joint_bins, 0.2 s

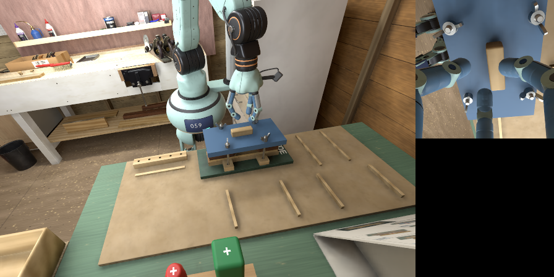R joints -21 9 112 -3 52 59, 388 146 186, 0 1 -100, 80 -60 0, 33, tips 0 -25 146, 21 13 146, -21 12 147. Torso joints 285. Base. Camera 918 -15 522, -79 4 -61, 14 98 -11

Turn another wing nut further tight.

137 131 123 130 131 45 61 128 128 128 128 128 128 128 128 128 128 128 128 128
